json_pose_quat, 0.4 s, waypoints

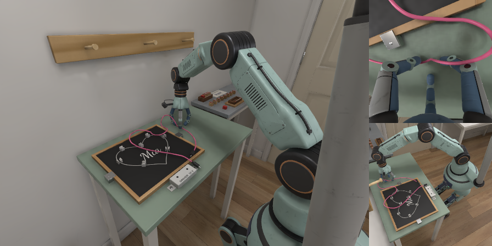R 527 -147 801, -11 11 -99, 67 -72 -15, 44, tips 0 -31 146, 26 15 146, -26 15 147. Base. Camera -10 448 1271, 56 -66 -50, -75 -66 3
{"arm": {"position": [0.527, -0.147, 0.801], "rotation": [0.069, -0.928, -0.366, 0.033], "gripper": 0.044, "thumb": [0.000, -0.031, 0.146], "index": [0.026, 0.015, 0.146], "middle": [-0.026, 0.015, 0.147]}, "base": [0.000, 0.000, 0.000]}

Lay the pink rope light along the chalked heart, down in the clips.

{"arm": {"position": [0.526, -0.152, 0.815], "gripper": 0.014, "thumb": [0.000, -0.017, 0.142], "index": [0.008, 0.005, 0.140], "middle": [-0.009, 0.005, 0.140]}}
